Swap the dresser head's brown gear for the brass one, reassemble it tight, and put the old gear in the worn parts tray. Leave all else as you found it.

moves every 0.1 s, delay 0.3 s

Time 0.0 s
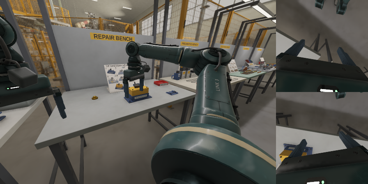C522 R497549362501600500438500421110e563506330 L435544293500600500438500422110e408517229 E448522

hold
R500499500 L500499500
R500495500e500495500 L500495500e500495500
R500489500e500489500 L500489500e500489500
R500484500e500484500 L500484500e500484500
R500480500e500481500 L500481500e500481500
R500476500e499477499 L500476500e501477500
R500474500e499476499 L500473500e502476500
R500476500e499478500 L500476500e501478500
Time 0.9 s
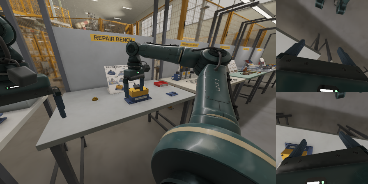C522 R497549362501600500438500421110e563506330 L435543293500600500438500422110e408517229 E448522

R500479500e500479500 L500479500e500479500
R500480500e500479500 L500480500e500479500
R500479500e500479500 L500479500e500479500
R500480500e500480500 L500480500e500480500
R500481500e500480500 L500481500e500481500
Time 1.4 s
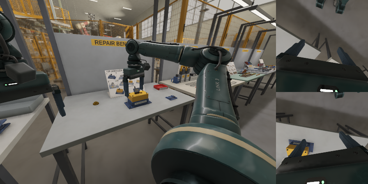C522 R497547362501600500438500421110e563504330 L435542293500600500438500422110e409515229 E448522

R500481500e501481500 L500481500e499481500
R500479500e500480500 L500479500e500479500
R500480500e500480500 L500479500e500479500
R500481500e500480500 L500481500e500480500
R500480500e500480500 L500480500e500480500
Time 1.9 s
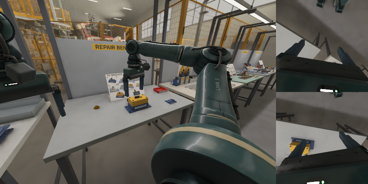C522 R497547362501600500438500421110e563504330 L435542293500600500438500422110e409515229 E448522

R500480500e500480500 L500480500e500480500
R500480500e500480500 L500480500e500480500
R500480500e500480500 L500481500e500480500
R500480500e500480500 L500481500e500480500
R500481500e501480500 L500481500e499481500
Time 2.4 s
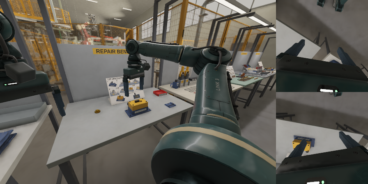C522 R497547362501600500438500421110e563504330 L435542293500600500438500422110e409515229 E448522

R500480500e501480500 L500480500e499480500
R500479500e500479500 L500479500e500479500
R500480500e500479500 L500479500e500479500
R500482500e501480501 L500482500e499480500
R500486500e502483501 L500487500e498484500
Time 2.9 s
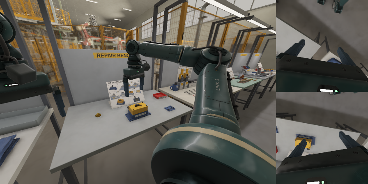C522 R497548362501600500438500421110e563504330 L435542293500600500438500422110e408515229 E448522

R500492500e501490501 L500492500e498490500
hold
hold
hold
E512508
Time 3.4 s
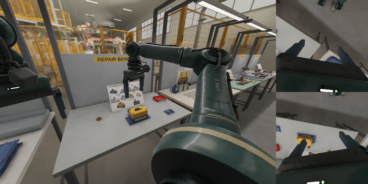C522 R497549362501600500438500421110e563506330 L435544293500600500438500422110e408518229 E448522

E538525
E572548
E602568
E620580
E619580
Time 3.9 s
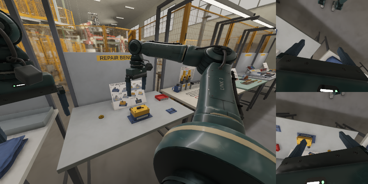C524 R503548362501600500435500424110e568506327 L438543296500600500434500425110e408517233 E451524

E600567
E567545
hold
hold
hold
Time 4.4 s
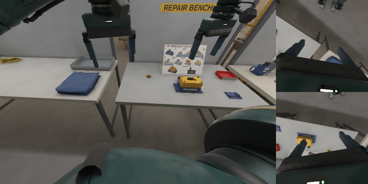C545 R577539343500600499404500471110e613496279 L487534322500600501404500471110e428507285 E483545

hold
hold
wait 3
R500499501501498499500
R499498502503496497500
R499497502505494495500
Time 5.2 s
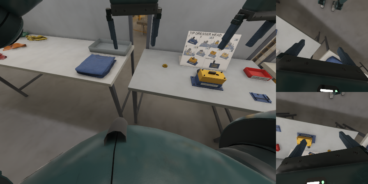C550 R591537334500600499401500483110e619494266 L499532325500600501401500483110e436505295 E490550

R499495503507492494500
R498493505509490492500e501501497
R497491507510488490500e502501497
R497489509512485488500e502500496
R497485511515484487500e502500494
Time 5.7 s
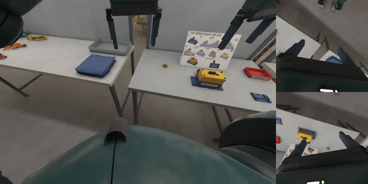C550 R590536335506600506404508475110e619494265 L499532325500600501401500483110e436505295 E490550

R496482513517482485500e503502493
R496478516519481484500
R495474518521480483500
R495469520522479482500
R495465523524478480500
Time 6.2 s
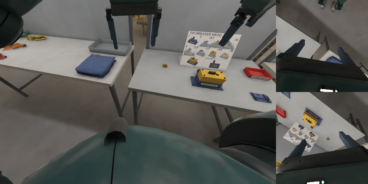C550 R588528341524590538421541454110e620494262 L499532325500600501401500483110e436505295 E490550

R496462524525478479500e507507489
R496460524525477478500e507508487
R495458523525477475500e508511488
R494459521526477473500e510517490
R492460518526477470500e510518490
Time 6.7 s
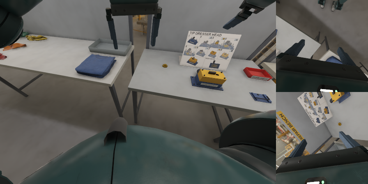C550 R586510353526555580462582456110e623497257 L499532324500600500401500483110e436505295 E490550

R489465513525478468500e510519491
R484471507524479465500e510520493
R478478501523479462500e509522496
R471486495523479460500e508523498
R465496489524480459500e507523499
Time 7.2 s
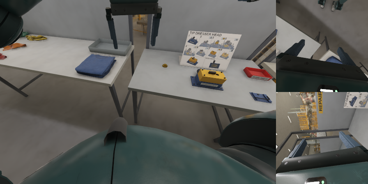C550 R582490362503504600524597496110e627504252 L499531325500600501401500483110e436505295 E490550

R460507484524480457500
R456519480524479456500
R454530476524478455500
R455541472524478455500
R458550469524477456500
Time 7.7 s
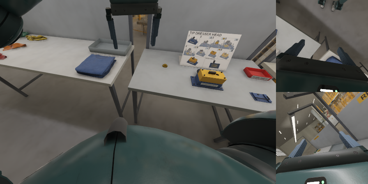C550 R566486358462479590572554543110e631515250 L499532325500600501401500483110e436505295 E490550

R462559467523476456500
R468566466523475457500e501515509
R476571466521474458500e500516512
R485573467520472459500e499514513
R496574469519472461500e500511512
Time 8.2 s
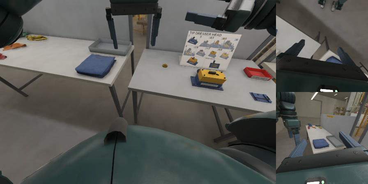C550 R542513342415501553549461578110e633525253 L499531325500600501401500483110e436505295 E490550

R504573471517472463500e499511512
R512567475515472464500
R519562479513473465500
R526555483512474467500
R531548487511475469500e498506512
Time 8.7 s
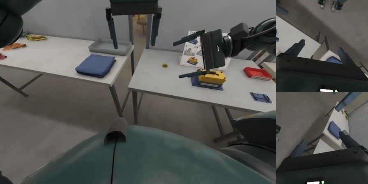C550 R538550325416552517468428561110e633532258 L499531325500600501401500483110e436505295 E490550

R534541492509476471500e497502511 Le499499499
R534533496508479473500e497501511
R536528499507479473500e498502511
R534521500505482476500e498502509
R529514502504486480500e499501507
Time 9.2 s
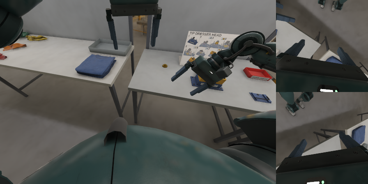C550 R552576318451587500415452521110e631536264 L499532324500600501401500483110e435505295 E490550

R526510503503488483500e499501506
R522507503502490486500e499500505
R518504503502492488500e500500504
R513502502501494491500e500500503
R508501501501496494500e500500503
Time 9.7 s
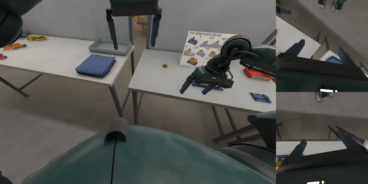C550 R568585319488599499401488490110e630536268 L499532324500600501401500483110e435505295 E490550

R505501501e500499501
R502500500500500499500
hold
hold
L484513495e477499496
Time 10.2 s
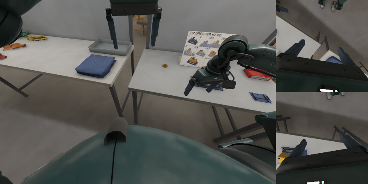C550 R574586319500600500402500482110e630536269 L499532325500600500401500483110e436505294 E490550

L468526489e456495489
L458532486e447494483
L458532486e452502484
L460532486e455513487
L461533487e458517487
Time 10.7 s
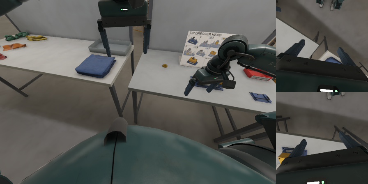C550 R574586319500600500402500483110e630536269 L490539322500600501401500484110e427504292 E490550

L460532487
L460532486
L461532486499499500500
L461532486
L461532486
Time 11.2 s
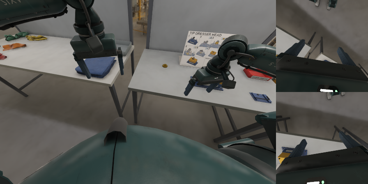C550 R574586319500600500401500483110e630536269 L471554315500600501401500483110e403510284 E490550

L461532486
L460532487
L461531487
L461531486
L463530486
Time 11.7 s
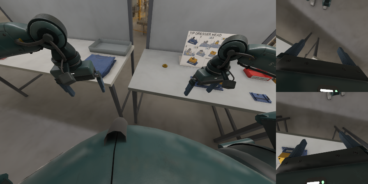C550 R574586319500600500401500483110e630536269 L448573307500600500402500483110e384521272 E490550

L476519491
hold
hold
L501500501
hold
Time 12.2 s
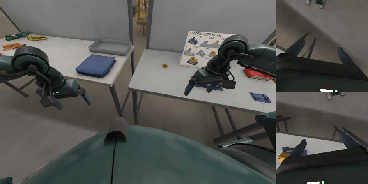C550 R574586319500600500401500483110e630536269 L432586302500600500402500482110e373530255 E490550

B501499499
B502496498
B504492496
B506489494
B508486492
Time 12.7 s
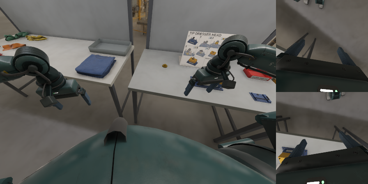C550 R574586319500600500401500483110e630536269 L432586302500600500402500483110e373530255 E490550

B510483491
B511481490
B512478489
B514475487
B515472485
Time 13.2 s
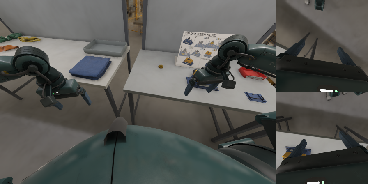C550 R574586319500600500402500483110e629536269 L432586302500600500402500483110e372530254 E490550

B516470484
B517468483
B519467482
B520465481
B520463480
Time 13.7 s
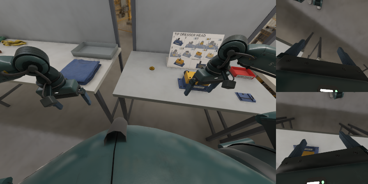C550 R574586319500600500401500483110e630536269 L432586302500600500402500483110e373530255 E490550

B521461480
B521460479
B522460479
B522459478
B523459478
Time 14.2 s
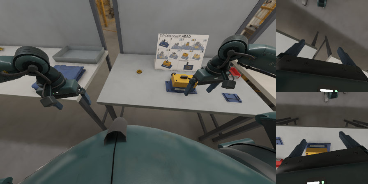C550 R574586319500600500401500483110e627536269 L432586302500600500402500483110e371530252 E490550

B523459478
B523459478
B522459478
B521459479
B521461479
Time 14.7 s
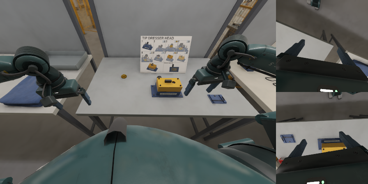C550 R574586319500600500401500483110e627536269 L432586302500600500402500483110e371530252 E490550

B521462480
B520463480
B519465481
B518467482
B518469484
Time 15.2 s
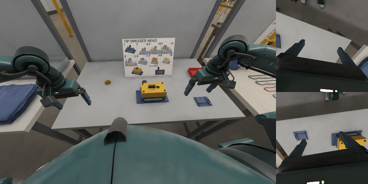C550 R574586319500600500401500483110e628536269 L432586302500600500402500483110e371530252 E490550

B516471485
B515473486
B513476487
B512478488
R499500500 B511481490
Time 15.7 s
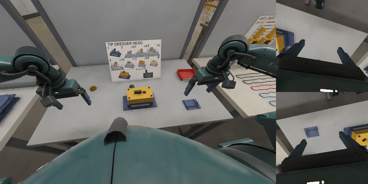C550 R574586319500600500401500483110e628536269 L432586302500600500402500483110e372530253 E490550

B509484491
B507487493
B505490495
B504493497
B502497498
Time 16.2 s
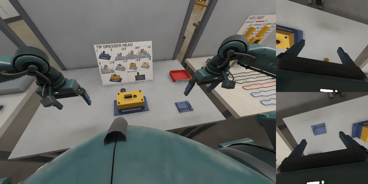C550 R573586319500600500402500483110e629536269 L432586302500600500402500483110e373530255 E490550

hold
hold
hold
hold
hold
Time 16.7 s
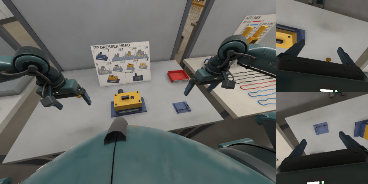C550 R573586319500600500402500483110e629536269 L432586302500600500402500483110e373530255 E490550

R499517502500522500460
R497534503500543500460
R497542504500553501460
R497541505500554501460
R497540504500553500460
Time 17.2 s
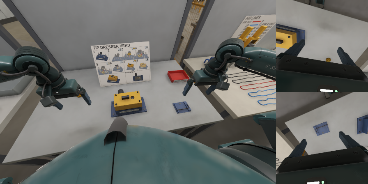C550 R573589320500600500400500494109e630536270 L432586302500600500402500483110e373530255 E490550

R496541504500553500460
R496541504500554501460
R497538504500550501466
R498524502500532500500
hold
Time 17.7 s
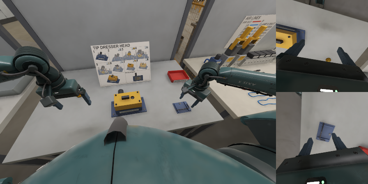C550 R572613322500600500446501584060e628542274 L432586302500600500402500483110e373530255 E490550

R500500500501502500500
hold
hold
R500510499500500500490
R500520498e498502504
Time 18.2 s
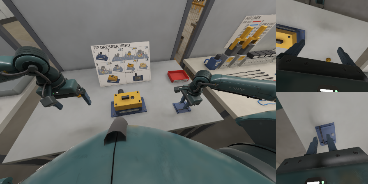C550 R571621323500600500482500598030e626545276 L432586302500600500402500483110e373530255 E490550

R501525498
R500522499
R500520498
R500515499
R500508500
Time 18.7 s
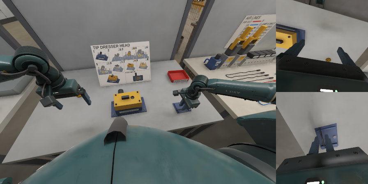C550 R571627322500600500482500598020e625546277 L432586302500600500402500483110e373530255 E490550

hold
hold
R500500500500500500480
hold
hold
hold
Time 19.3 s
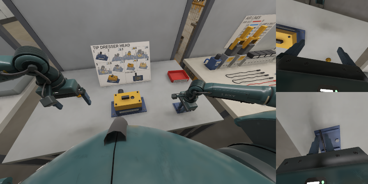C550 R571634322500600500482500598020e624548278 L432586302500600500402500483110e373530255 E490550

hold
hold
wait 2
R500480500
R497462500499501500500
R480462501495509500500
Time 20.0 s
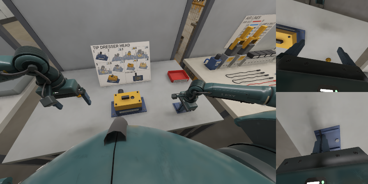C550 R571634322500600500482500598004e624548278 L432586302500600500402500483110e373530255 E490550

R461473502490517499500
R451479504488520499500
R450478504488521500500
R450478503488521502500
R449478503488521503500e469503532
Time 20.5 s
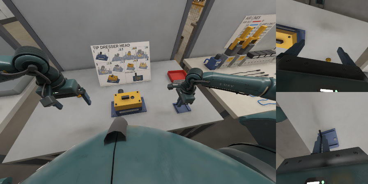C550 R563620322500600493494507600004e622547283 L432586302500600500402500483110e373530255 E490550

R448478504488521503500
R449477505489521504500
R448477505489521505500
R448477505490521506500 L503498502500499498460
R448478505490521507500 L519489512503497486460
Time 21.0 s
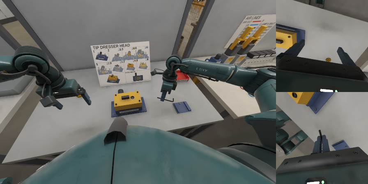C550 R536609324491596473531528591004e606551301 L432586302500600500402500483110e373530255 E490550

R448478505491521508500 L537478523506494474460
R447477506492521509500 L545472528508492468460
R447477507492522509500 L546470530509492467460
R447477508492522510500 L545470530510492466460e500509499
R448476508493521510500 L545474530510493468462e501509502
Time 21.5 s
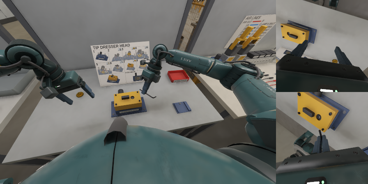C550 R506596327466587463559550563004e591553310 L442580308524597506406525478087e373531254 E490550

R448476508494521511500 L542493525507495478500
R451478508496520510500 L537512519504497489500
R470487506498513507500 L523514510
R489495503 L509506503
L501501500
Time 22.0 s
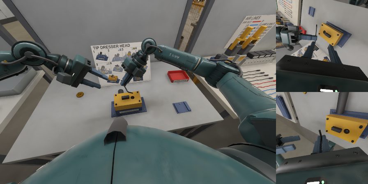C550 R478583331439574471567567530004e580554315 L465571322565572523432569475042e374536257 E490550

R501500499500500500500
hold
hold
hold
L509505503500500500485
L517509506501501500500
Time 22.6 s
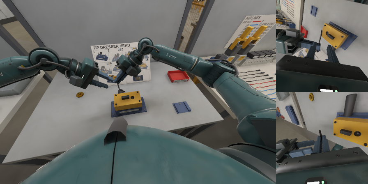C550 R473581332434571476567571524004e577555315 L469573324566571524433570476035e376538261 E490550

L519511507501501501500
L515510506
L512510504
L509510503
L505506502
